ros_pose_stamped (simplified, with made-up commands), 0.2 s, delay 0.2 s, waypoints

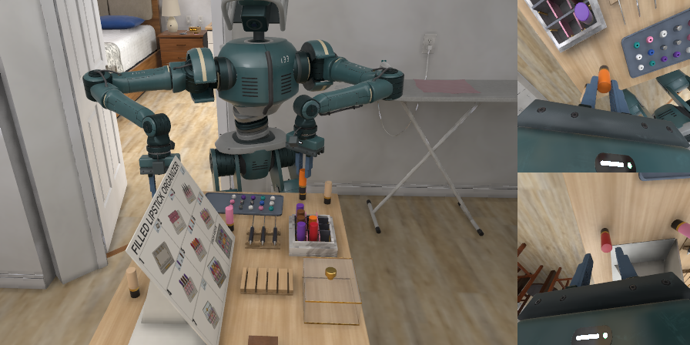R 354 -398 114, 17 -4 -98, 22 97 0, 42. L 390 29 141, 0 0 -100, -85 -52 0, 22. Base. Camera 1500 -453 736, -86 26 -44, 30 96 -1
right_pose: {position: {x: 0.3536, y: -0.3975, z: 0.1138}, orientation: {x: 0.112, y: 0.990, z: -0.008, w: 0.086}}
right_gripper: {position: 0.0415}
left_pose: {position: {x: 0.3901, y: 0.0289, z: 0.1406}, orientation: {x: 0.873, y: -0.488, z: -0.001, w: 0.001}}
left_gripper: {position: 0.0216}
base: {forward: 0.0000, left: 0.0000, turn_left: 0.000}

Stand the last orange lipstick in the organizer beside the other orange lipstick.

right_pose: {position: {x: 0.3544, y: -0.3975, z: 0.1135}, orientation: {x: 0.115, y: 0.990, z: -0.008, w: 0.086}}
left_pose: {position: {x: 0.4803, y: 0.0126, z: 0.1779}, orientation: {x: 0.851, y: -0.525, z: -0.003, w: 0.002}}
left_gripper: {position: 0.0125}
base: {forward: -0.0002, left: -0.0003, turn_left: 0.000}
